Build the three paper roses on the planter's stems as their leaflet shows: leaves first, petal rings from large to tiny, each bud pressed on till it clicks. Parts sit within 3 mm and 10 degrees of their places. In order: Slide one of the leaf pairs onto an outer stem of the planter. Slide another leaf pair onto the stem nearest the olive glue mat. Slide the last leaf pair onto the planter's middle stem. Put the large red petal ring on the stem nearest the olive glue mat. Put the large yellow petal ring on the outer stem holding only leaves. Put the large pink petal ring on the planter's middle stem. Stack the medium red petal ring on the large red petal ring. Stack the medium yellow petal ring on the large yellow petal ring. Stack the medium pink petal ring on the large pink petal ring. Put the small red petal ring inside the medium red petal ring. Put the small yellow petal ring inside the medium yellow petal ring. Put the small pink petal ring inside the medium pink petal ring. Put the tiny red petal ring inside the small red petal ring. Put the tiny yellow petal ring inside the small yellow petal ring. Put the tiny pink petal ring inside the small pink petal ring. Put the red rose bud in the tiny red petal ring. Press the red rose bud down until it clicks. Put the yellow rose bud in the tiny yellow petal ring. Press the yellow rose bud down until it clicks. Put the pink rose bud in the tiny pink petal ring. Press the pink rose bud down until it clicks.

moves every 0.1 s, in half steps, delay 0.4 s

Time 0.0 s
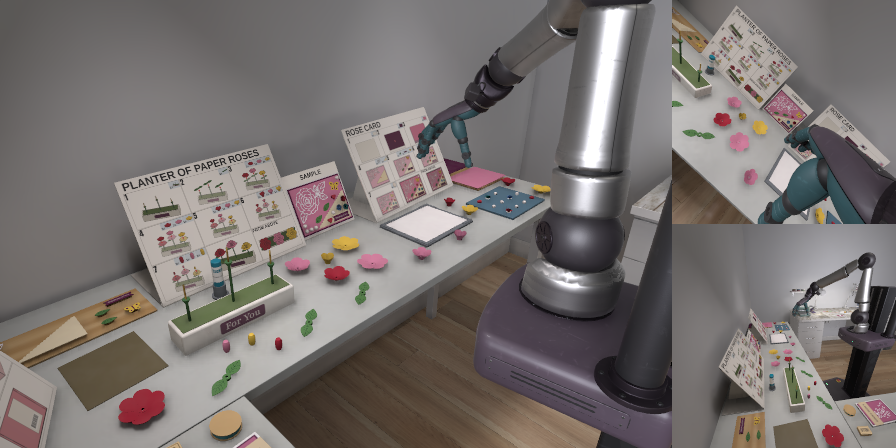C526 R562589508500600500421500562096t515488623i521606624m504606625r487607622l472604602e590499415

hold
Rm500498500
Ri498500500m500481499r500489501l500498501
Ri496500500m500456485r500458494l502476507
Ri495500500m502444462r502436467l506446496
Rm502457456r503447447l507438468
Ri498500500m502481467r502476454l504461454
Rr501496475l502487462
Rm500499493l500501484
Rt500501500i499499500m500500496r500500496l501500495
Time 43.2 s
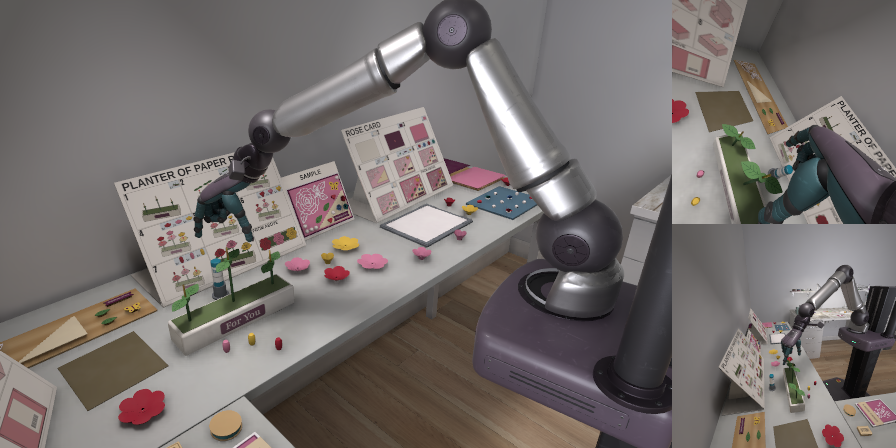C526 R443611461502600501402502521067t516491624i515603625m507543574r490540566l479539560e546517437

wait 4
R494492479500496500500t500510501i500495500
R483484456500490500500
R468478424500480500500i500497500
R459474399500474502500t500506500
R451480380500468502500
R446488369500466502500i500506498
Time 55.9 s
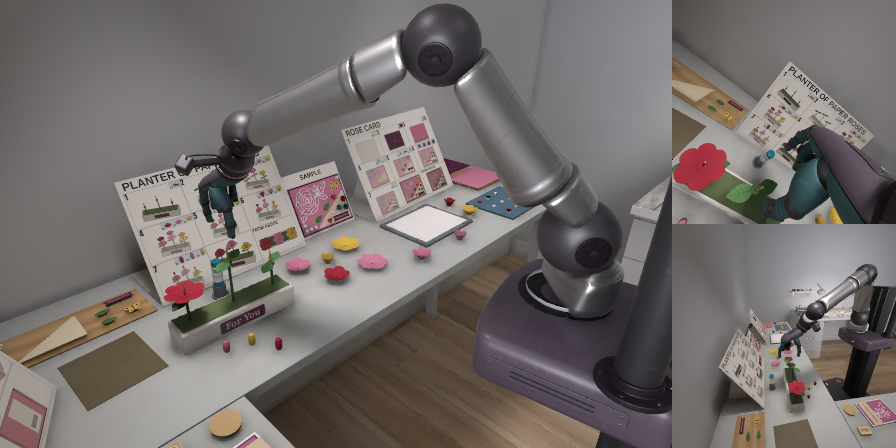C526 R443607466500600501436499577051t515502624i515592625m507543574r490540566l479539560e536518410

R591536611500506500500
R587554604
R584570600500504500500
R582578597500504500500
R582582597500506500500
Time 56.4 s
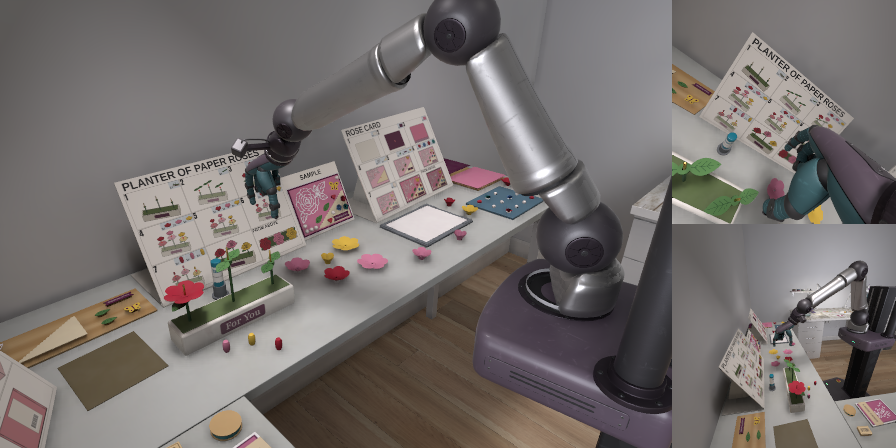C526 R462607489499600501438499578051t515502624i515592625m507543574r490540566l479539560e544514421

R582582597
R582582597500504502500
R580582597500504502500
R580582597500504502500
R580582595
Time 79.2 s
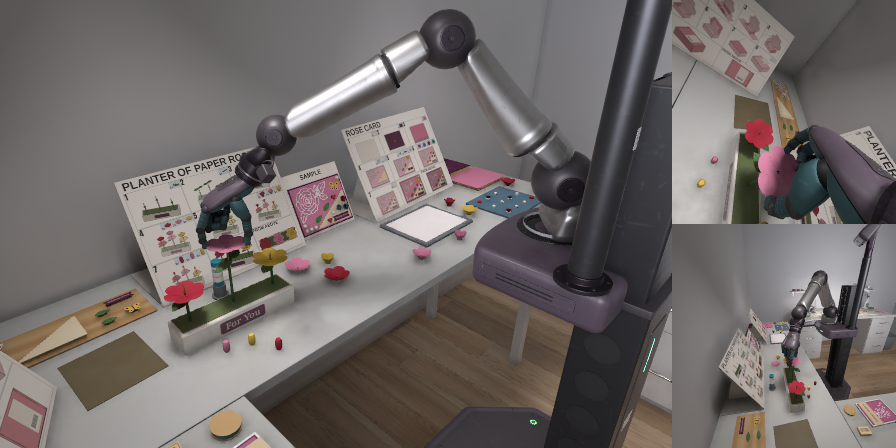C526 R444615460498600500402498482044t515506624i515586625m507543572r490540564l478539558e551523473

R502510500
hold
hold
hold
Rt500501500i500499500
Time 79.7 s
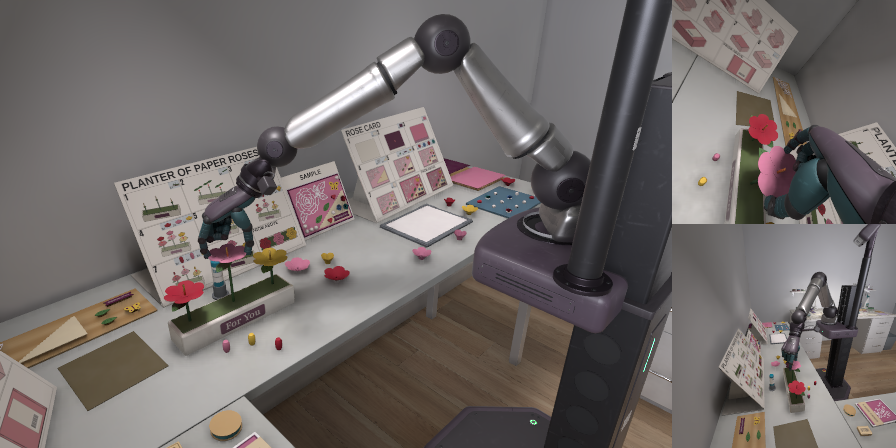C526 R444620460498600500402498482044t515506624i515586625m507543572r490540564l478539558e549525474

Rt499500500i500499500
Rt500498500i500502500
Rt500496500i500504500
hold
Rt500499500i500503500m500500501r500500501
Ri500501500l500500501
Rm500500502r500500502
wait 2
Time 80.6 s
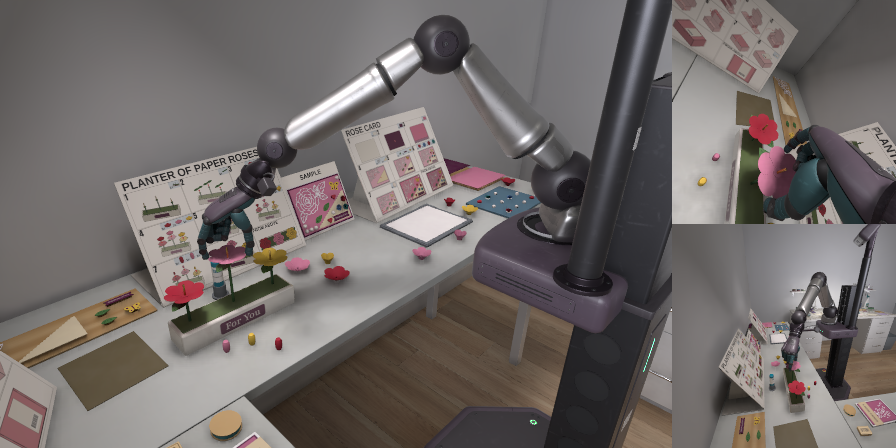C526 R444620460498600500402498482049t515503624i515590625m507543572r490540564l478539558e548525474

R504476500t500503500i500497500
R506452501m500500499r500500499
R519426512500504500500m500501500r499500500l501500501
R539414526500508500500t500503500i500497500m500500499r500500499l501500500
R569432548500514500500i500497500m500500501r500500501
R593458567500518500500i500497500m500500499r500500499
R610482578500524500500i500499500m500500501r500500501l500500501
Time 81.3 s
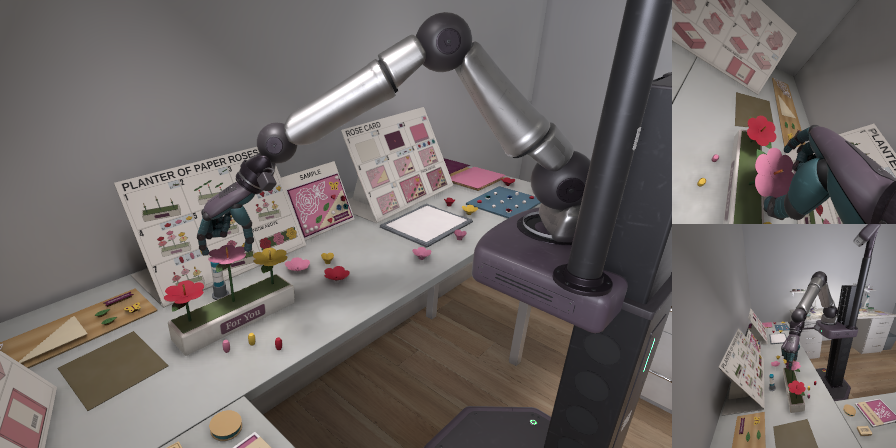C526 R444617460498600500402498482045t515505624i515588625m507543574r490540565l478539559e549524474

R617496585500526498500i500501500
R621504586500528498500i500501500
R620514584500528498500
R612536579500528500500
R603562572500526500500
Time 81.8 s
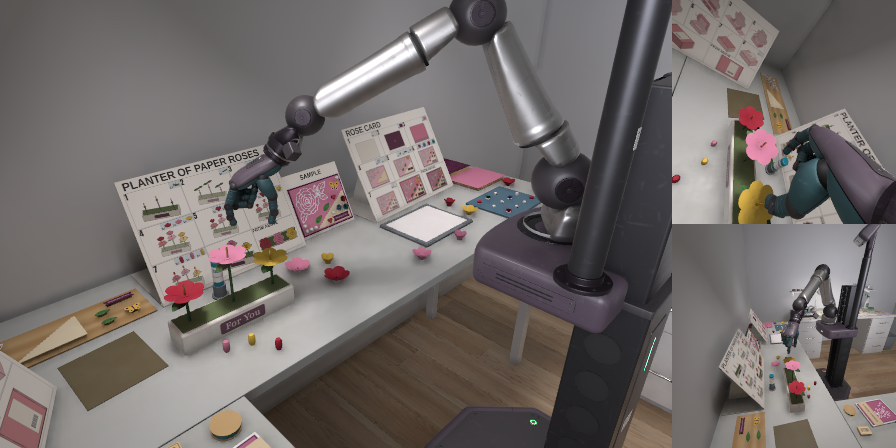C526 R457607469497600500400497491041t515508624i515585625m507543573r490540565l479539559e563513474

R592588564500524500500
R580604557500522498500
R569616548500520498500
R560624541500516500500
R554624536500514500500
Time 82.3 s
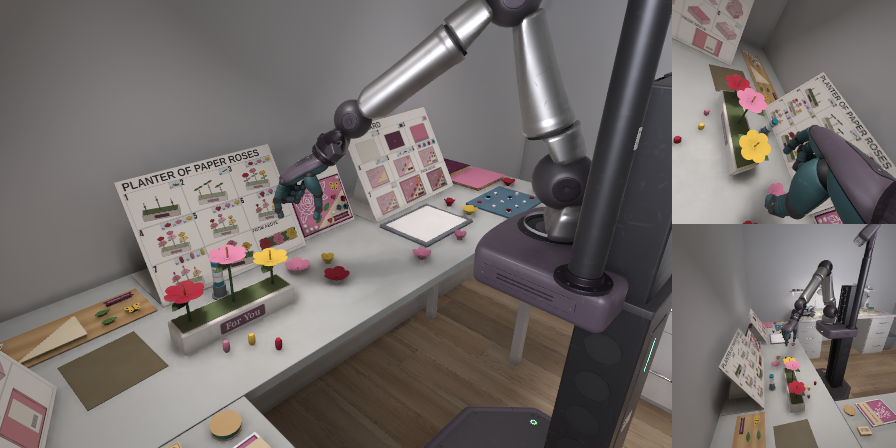C526 R481613486498600501401498512041t515508624i515586625m507543574r490540566l479539560e577506475

R549616533500514500500
R539596526500512500500
R530572519
R521544512
hold
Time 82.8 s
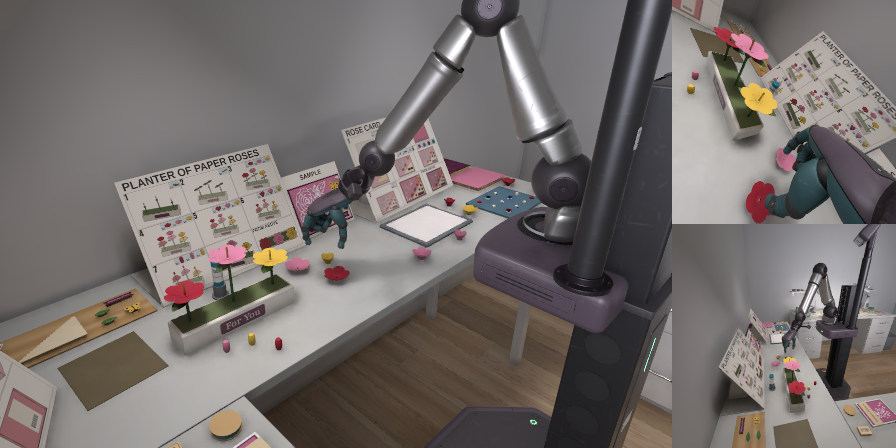C526 R493634494498600501403498523041t515508624i515586625m507543574r490540566l479539560e570510481

R506506501500502500500
hold
hold
R502498500
R502502502
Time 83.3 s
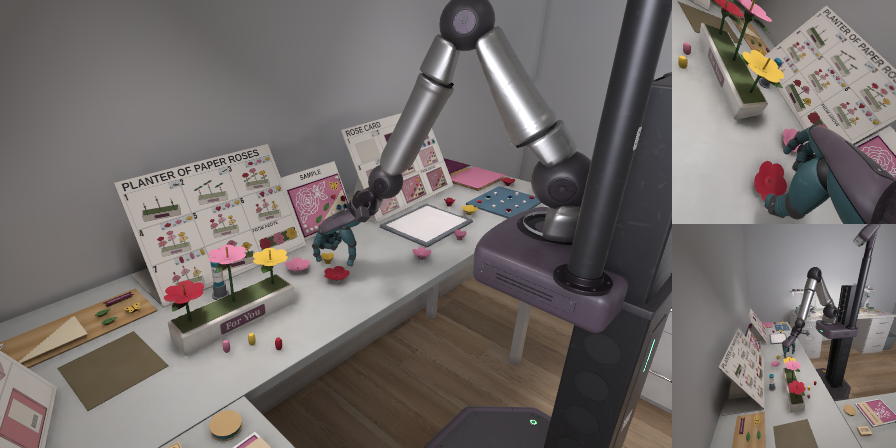C526 R498648498498600501404498528041t515508624i515586625m507543574r490540566l479539560e562517487

R504518500
R504534500
R502544500
R502542500
R502536500
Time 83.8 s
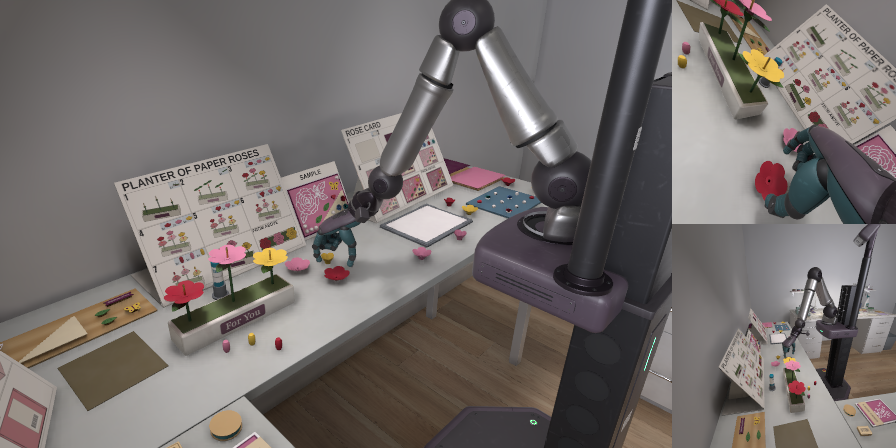C526 R498649498499600501404499529041t515508624i515586625m507543574r490540566l479539560e562517487

R502528500
R502520500
R502510500
hold
hold
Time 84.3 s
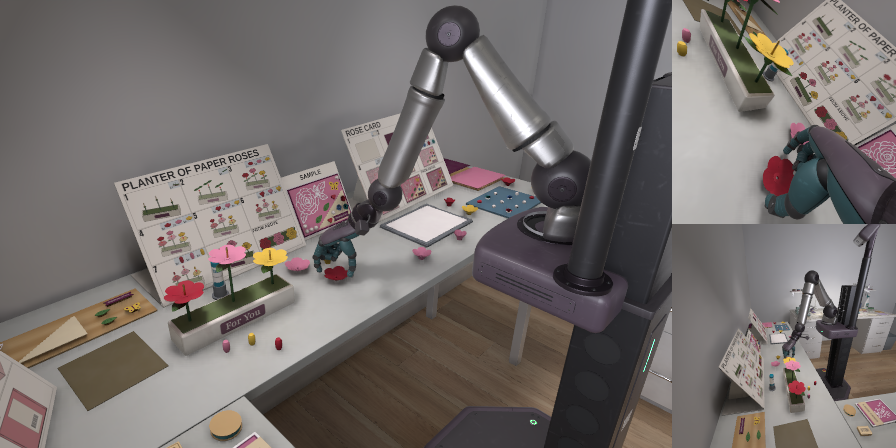C526 R498656498499600500404499528041t515508624i515586625m507543574r490540566l479539560e557522489

hold
Rt500505500i500494500
hold
hold
Rt500504500i500495500
Ri500495500
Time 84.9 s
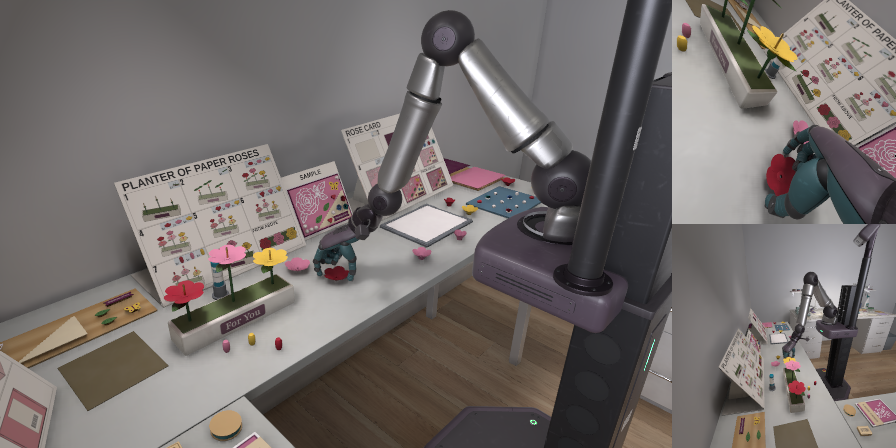C526 R498658498499600501404499529041t515508624i515586625m507543574r490540566l479539560e555524490

Rt500503500i500495500
Rt500501500i500498500r500500499l500500499
Rt501501500m500500498r500500498
Rl500501498
R502498500t500503500i500498500m500500498r500501498
hold
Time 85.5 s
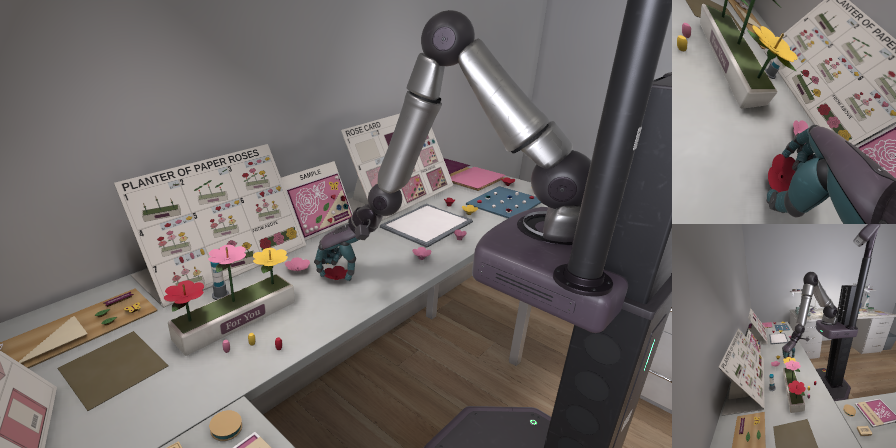C526 R498658498499600500404499529032t514513624i515577625m507543574r490540566l479539560e555524490

hold
R502478500
R502456500
R502420500
R502390500
R500366498
R494356497
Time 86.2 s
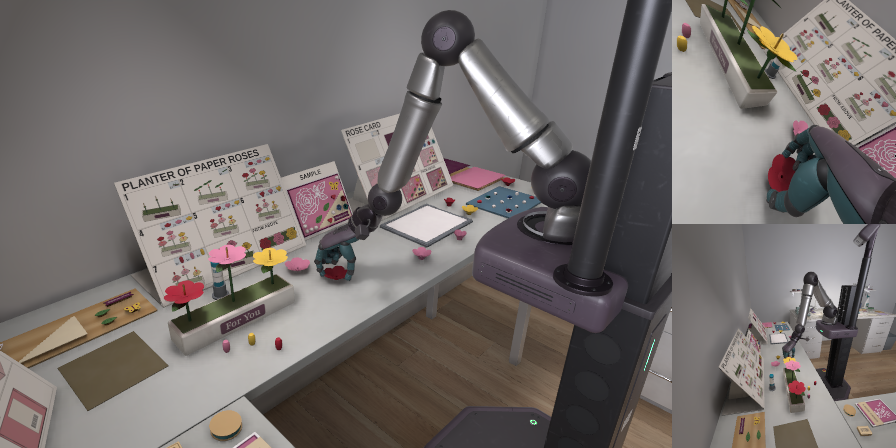C526 R498658498499600500404499529032t515514624i515578625m507543572r490541564l478540558e555524490

R475354491
R451360485
R426372476
R407386470500498500500
R391404464
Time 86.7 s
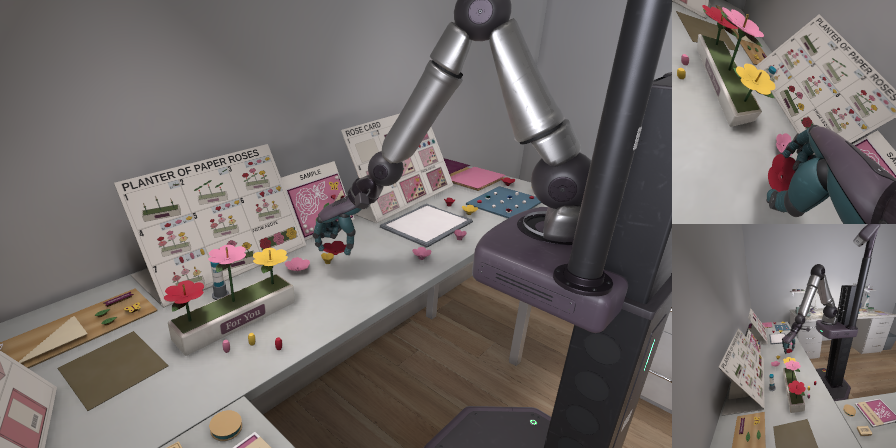C526 R498638498498600501404498529032t515514624i515578625m507543572r490541564l478540558e570511482

R382422459
R372446452
R367468445
R364484437502502502500
R365494431
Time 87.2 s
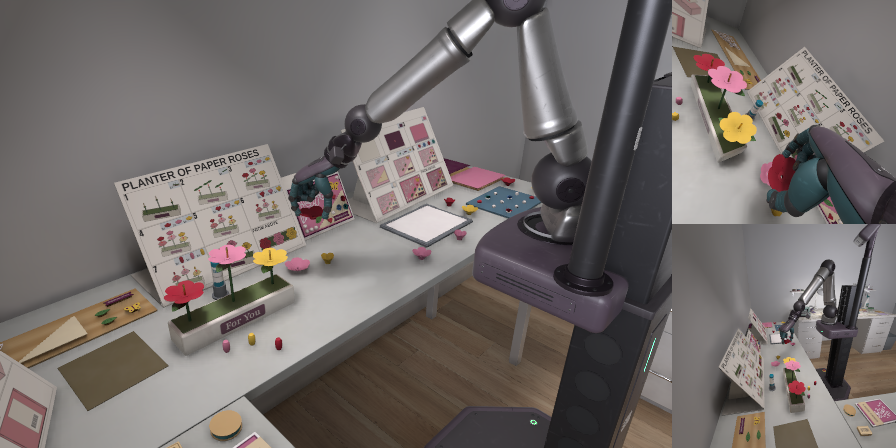C526 R483613494499600500404499528032t515514624i515578625m507543572r490541564l478540558e577506470

R370496423500504504500
R374498418
R381498409500506504500
R388498399
R402498385502508504500
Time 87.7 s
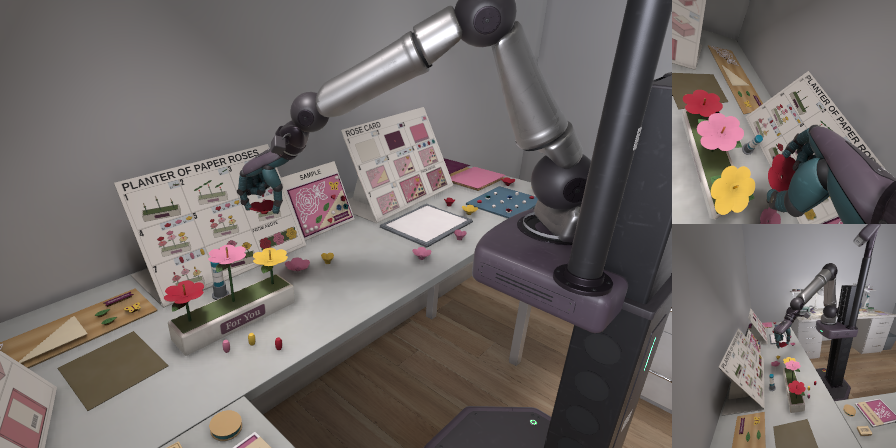C526 R459607485499600501404499528032t515514624i515578625m507543572r490541564l478540558e561514462

R417498374502512502500
R443500361502516502500
R465508359500518502500
R484540390500514504500
R495572431500510502500
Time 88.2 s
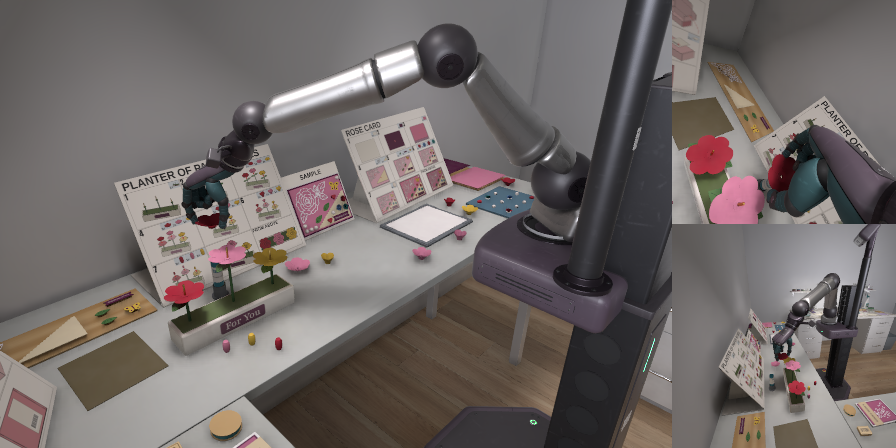C526 R432606466498600501405498532032t515514624i515578625m507543572r490541564l478540558e545529452

R501584470
R503574488
R504546496500500502500
R504522498
hold
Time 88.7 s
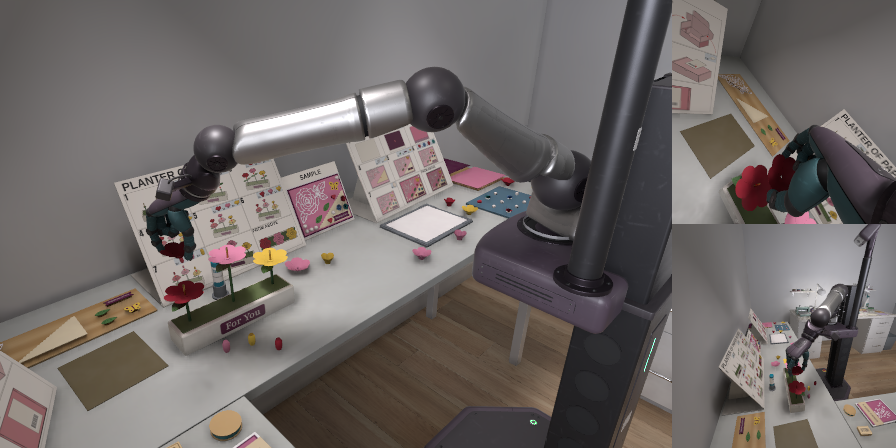C526 R423611443497600501409496541032t515514624i515578625m507543572r490541564l478540558e539542438

hold
hold
hold
hold
hold
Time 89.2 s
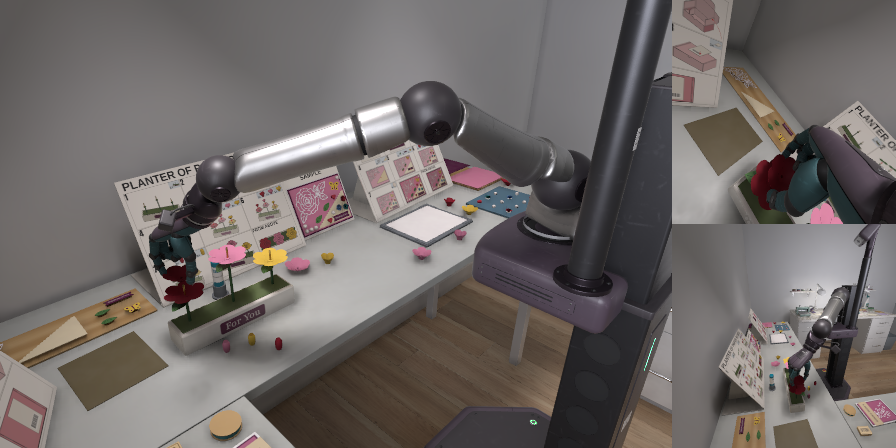C526 R423621441496600501409496542032t515514624i515578625m507543572r490541564l478540558e538546435

R504496500
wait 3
R504502500
R504508500
R504512500500498500500
R504512500
R504512500
R504512500
R504516500
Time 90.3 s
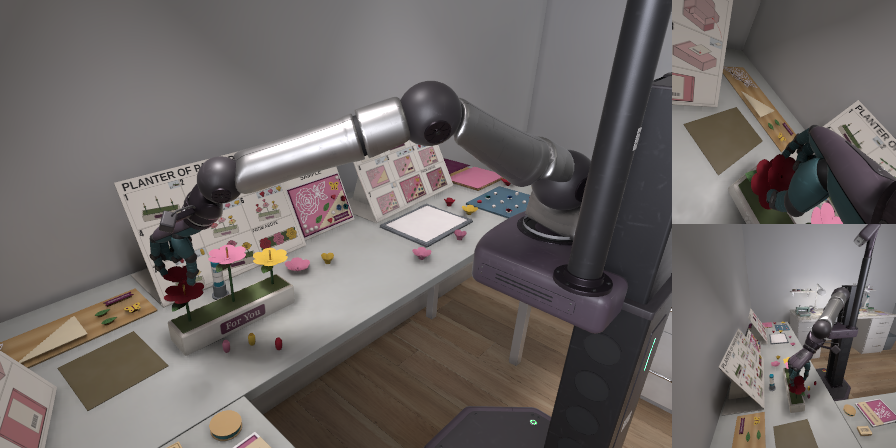C526 R424622441496600501409496542032t515514624i515578625m507543572r490541564l478540558e538546435

R502520500
R502524500
R502526500
R504518500
R504510500
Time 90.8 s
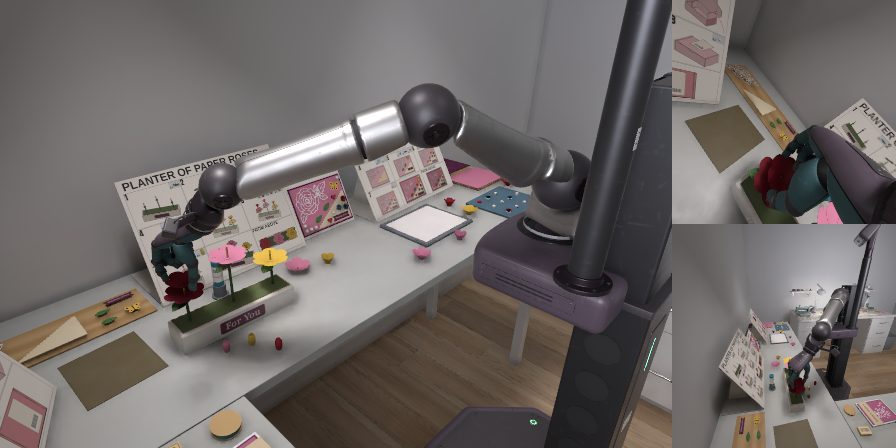C526 R424625441496600501409496541032t515514624i515578625m507543572r490541564l478540558e537547435

hold
hold
hold
Rm500500499l500500499
Rt500501500i500499500l500500499
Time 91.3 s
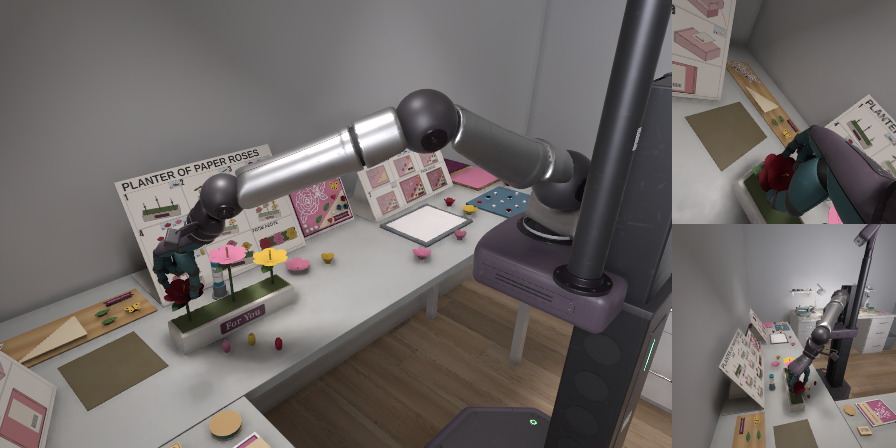C526 R424629441496600501409496541032t515514624i515578625m507543572r490541564l478540558e536549435

Rt500499500i500501500m500500501l500500501
Rt500496500i500503500m500500501l500500501
Rt500495500i500505500
hold
Rt500499500i500504500m500500501r500500501
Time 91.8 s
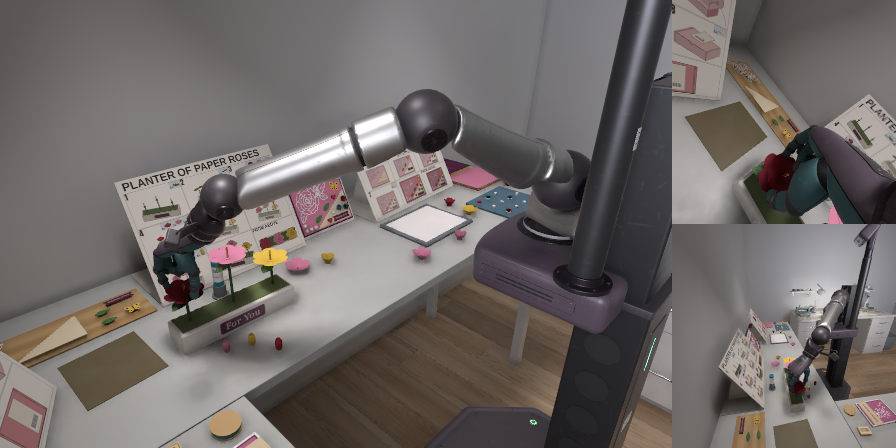C526 R424629441496600501409496541032t515514625i515578626m507543571r490541564l478540557e536549435

Ri500502500r500500502l501500501
hold
Rm500500501r500499501
Rr500499501l500499501
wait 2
R502474500t500498500i500502500
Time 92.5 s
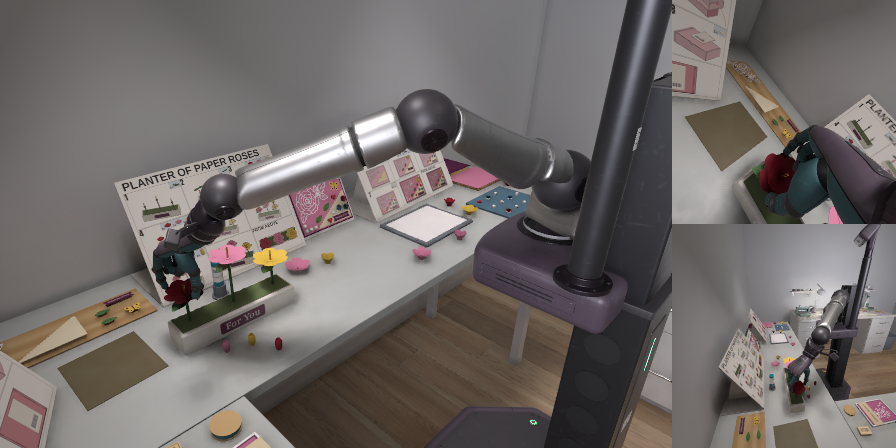C526 R424629441496600501409496541039t515510624i515584626m507543574r490540566l479539559e536549435

R502448500
R502410500
R508388503
R530388519500504500500e536440506
R558406543500506500500e552422504
R586438564500508500500
R604466580500510500500
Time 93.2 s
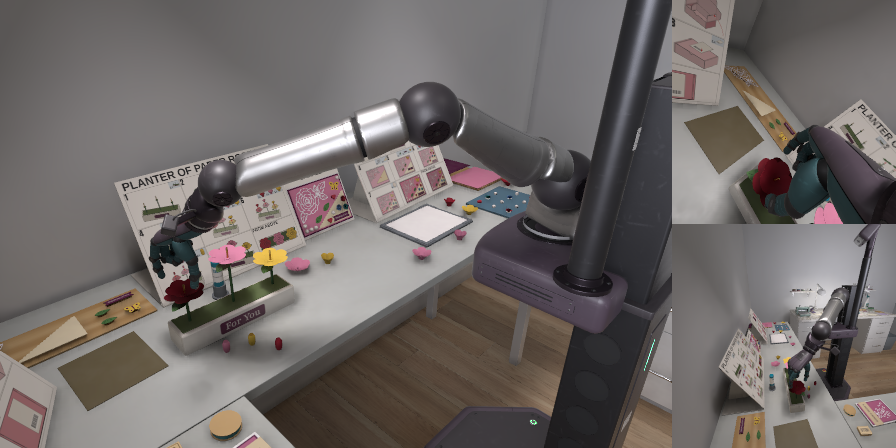C526 R424621441496600501409496541041t514508624i514586626m507543574r490540566l479539560e537547435

R615486587500512498500
R619494591500512498500
R621498592500514498500
R621498592500514500500
R623498592500516500500
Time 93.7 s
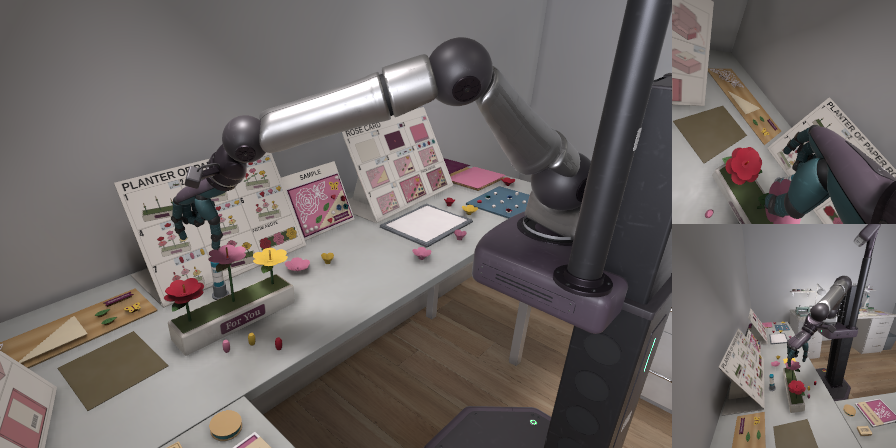C526 R436607451496600501411496545042t514508624i515586626m507543574r490540566l479539560e548531437

R621498592500516500500
R621500594500518498500
R621502592500520498500
R621506594500520498500
R621510592500522498500
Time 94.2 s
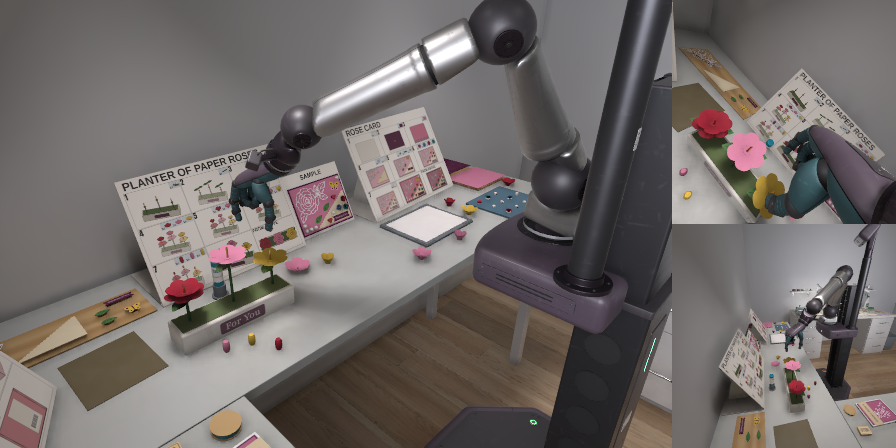C526 R460606469496600502416496553042t514508624i515586626m507543574r490540566l479539560e563517440

R621514592500524498500
R619518591500524500500
R619522591500526500500
R619524591500528500500
R617524591500530498500
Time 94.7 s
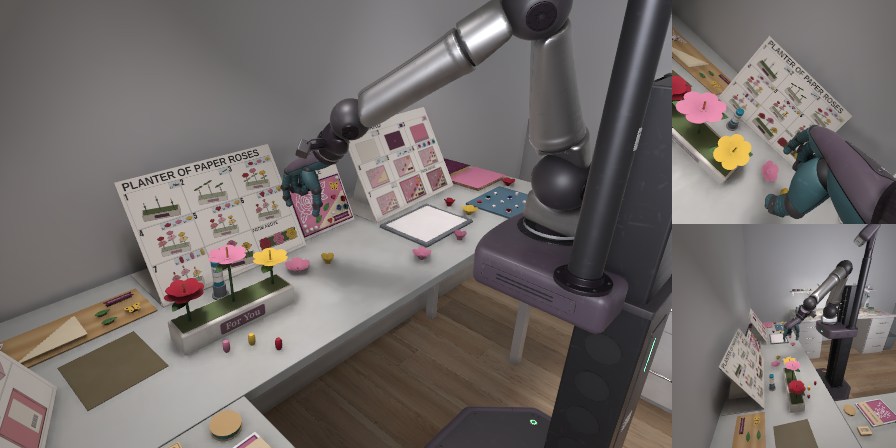C526 R483607487497600502424496564042t514508624i515586626m507543574r490540566l479539560e576508443

R614524595500532498500
R607524602500534498500
R599526609500536500500
R594526615500538500500
R590524614500538500500
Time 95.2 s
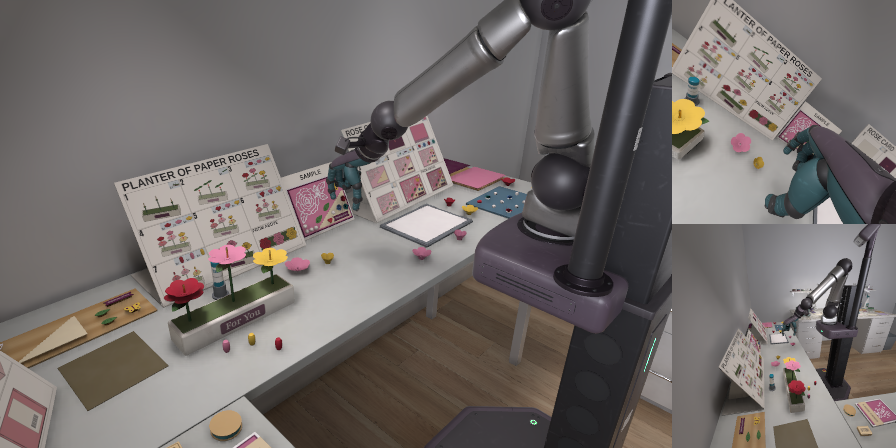C526 R507612505497600502437497577042t514508624i515586626m507543574r490540566l479539560e584505445

R587522608500536500500
R580518595500532498500
R570516576500526498500
R554512558502520500500
R536508536502514500500
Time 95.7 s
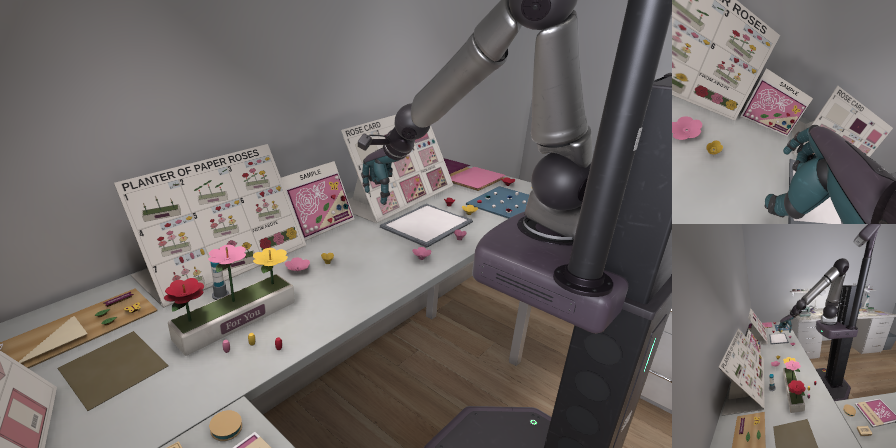C526 R526617526498600502458497591042t514508624i515586626m507543574r490540566l479539560e581505450

hold
hold
R506498503500500500500
hold
hold
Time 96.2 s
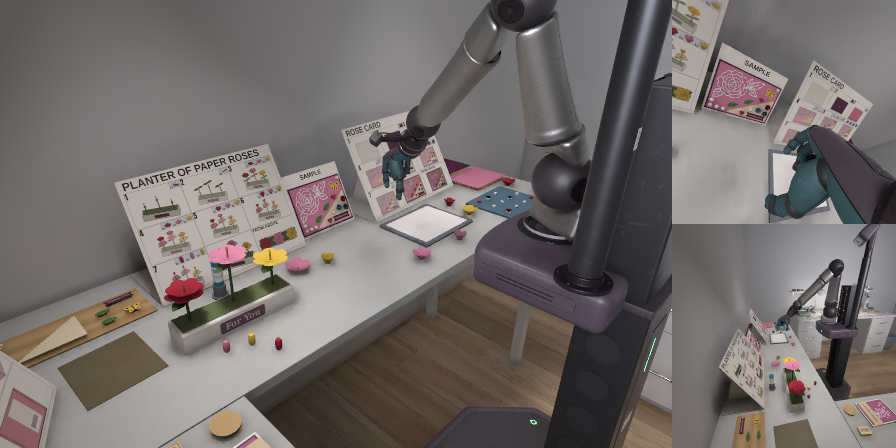C526 R537620539499600503472497596042t514508624i515586626m507543574r490540566l479539560e576506456

R502500500
hold
R504500502
R517502512500506500500
R531504526500510500500
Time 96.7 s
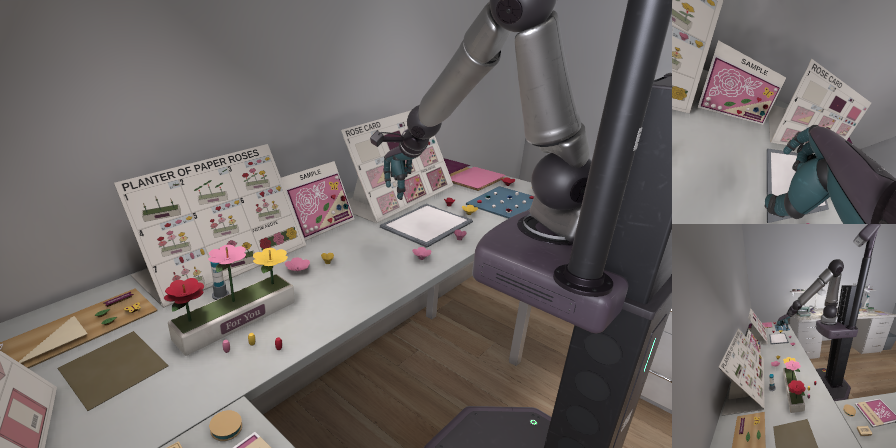C526 R538620540499600503473497596042t514508624i515586626m507543574r490540566l479539560e575506456

R554508542500518500500
R572512556500524500500
R593518569500530500500
R609520574500534500500
R622522576500538500500
R629522572500538500500
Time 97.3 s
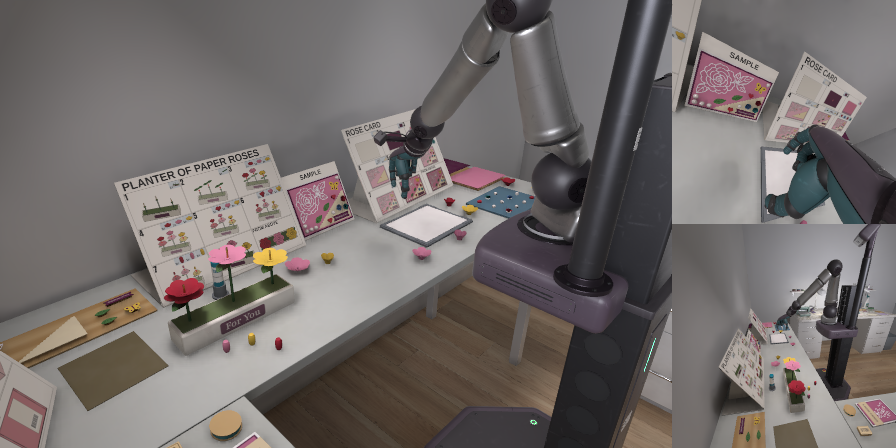C526 R543621544499600503478497598042t514508624i515586626m507543574r490540566l479539560e574507458

R634524565500538500500
R636524559500538500500
R638524559500538500500
R636524561500538500500
R631524569500536500500
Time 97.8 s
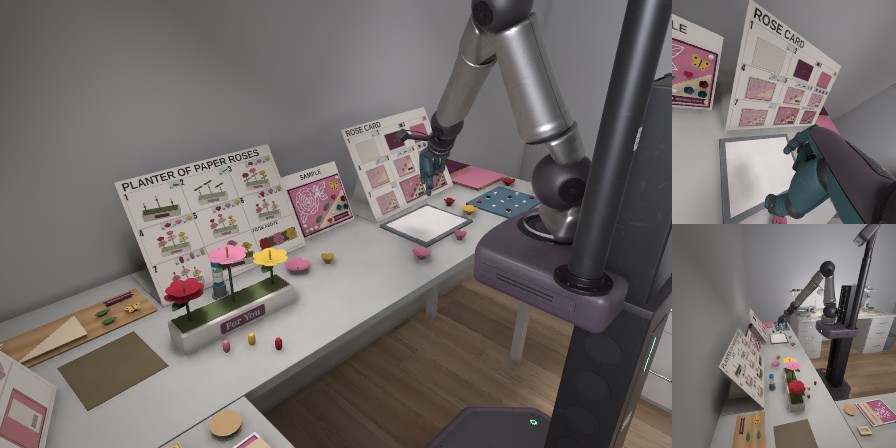C526 R565625558500600502502498600042t514508624i515586626m507543574r490540566l479539560e571508469

R626524576500534500500
R624524584500532500500
R621524588500530500500
R619524589500528500500
R619524589500528500500
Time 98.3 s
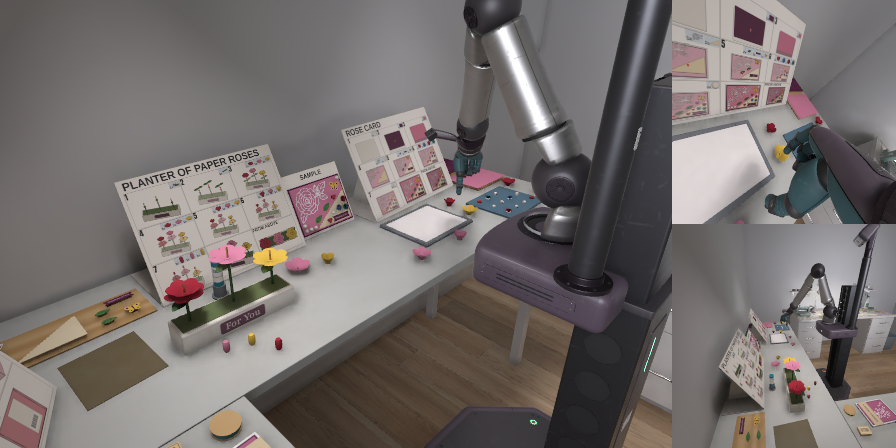C526 R591630570500600502527498596042t514508624i515586626m507543574r490540566l479539560e573510485

R619524589502526500500
R619524589502524498500
R619524588502522498500
R617524589500520500500
R617524589500518500500
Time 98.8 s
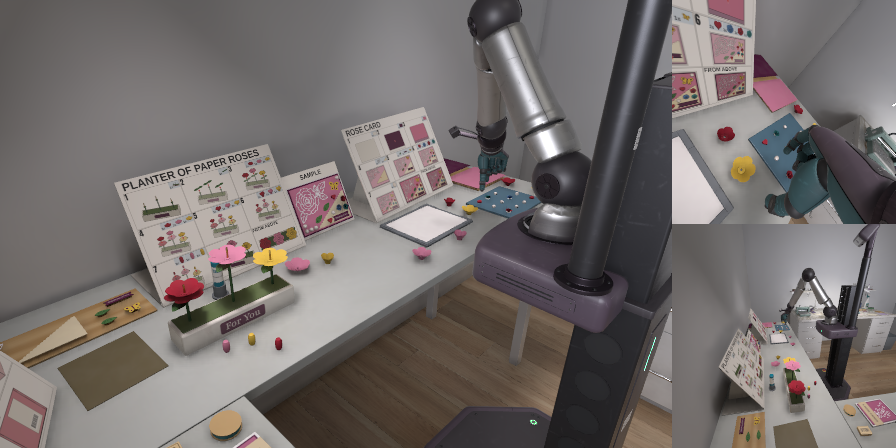C526 R615635587501600501546499589042t514508624i515586626m507543574r490540566l479539560e581516506

R617524589500518500500
R617524587502516500500
R617524587502516500500
R617524587502514500500e588570562
R617522587502514500500e588576556
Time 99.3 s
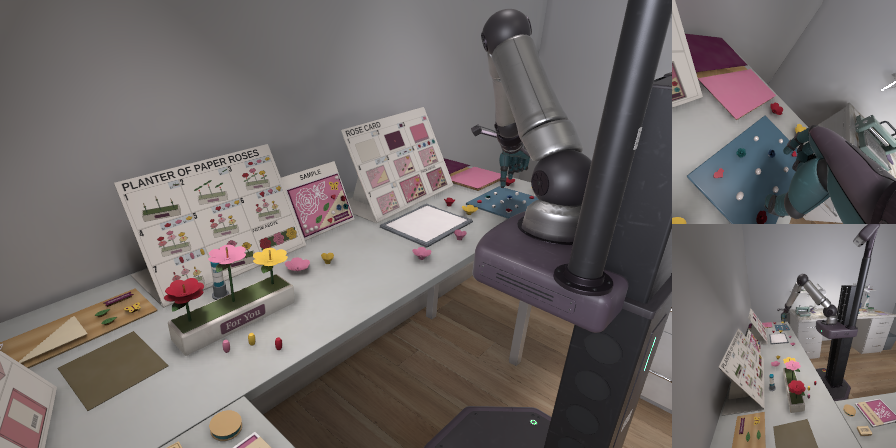C526 R638640605501600501558499581042t514508624i515586626m507543574r490540566l479539560e593525524

R611522585502512500500e587580550
R606520580502512500500e580586545
R588516564e567576535
R565512547502506498500e550560524
R539506528e531538513
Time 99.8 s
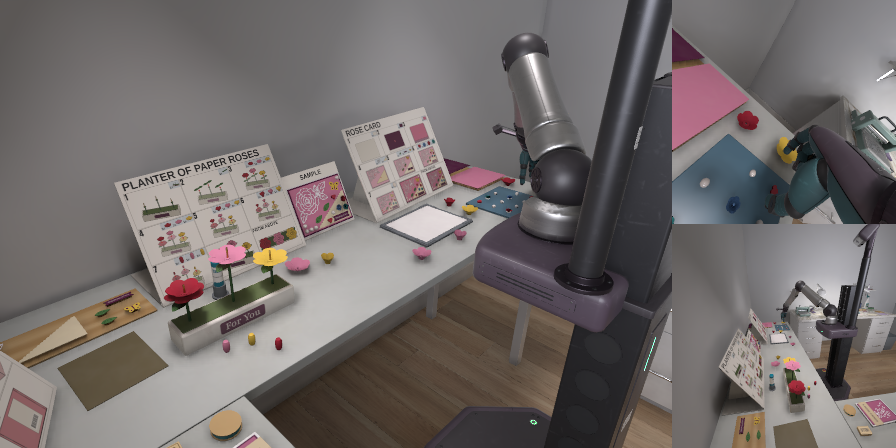C526 R661645623501600501566499575042t514508624i515586626m507543574r490540566l479539560e610538537

Re515522508
hold
R502498498500502500500
hold
hold
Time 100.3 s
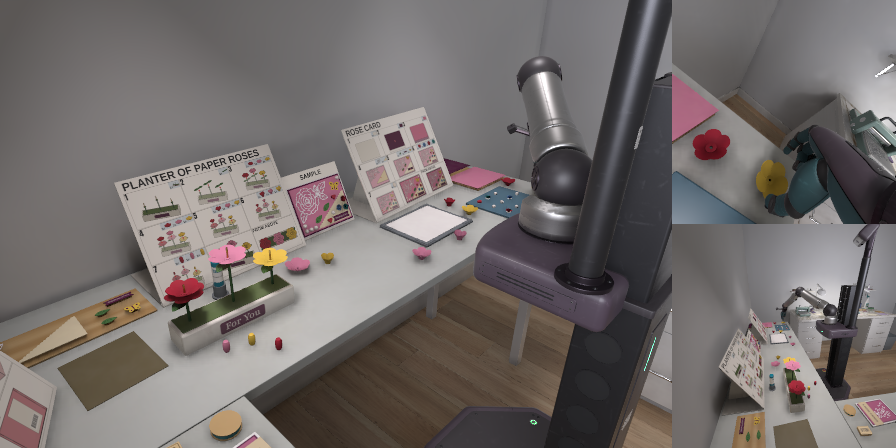C526 R676648634501600501570498572042t514508624i515586626m507543574r490540566l479539560e623552543

hold
hold
hold
R498498496
R496498496
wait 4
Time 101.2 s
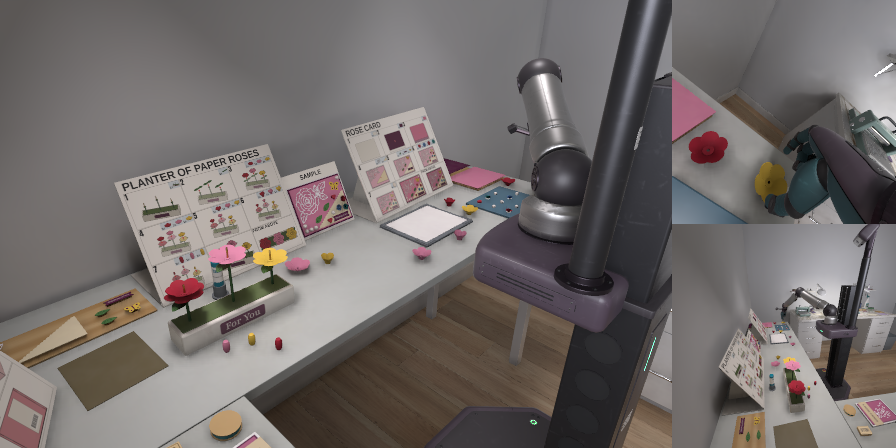C526 R676648634502600501570498571042t514508624i515586626m507543574r490540566l479539560e623553543

R500516498
R500534498
R500544498
R500542498
R500534498
R498528496
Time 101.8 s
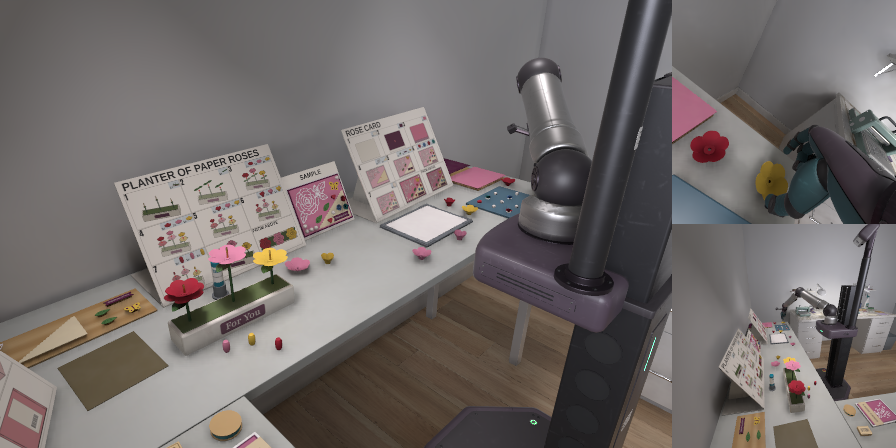C526 R676649634502600501570498571042t514508624i515586626m507543574r490540566l479539560e623553543

R500518498
hold
R500502498
hold
hold
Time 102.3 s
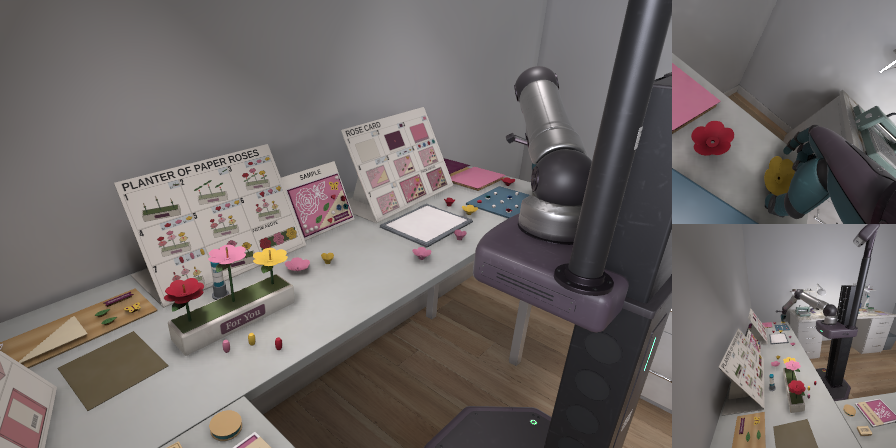C526 R676657634501600501570498571042t514508624i515586626m507543574r490540566l479539560e623558545

Rt501504500i501496500
hold
Rt500504500i500496500
Rt500504500i500495500
Ri500495500
Rt500503500i500495500
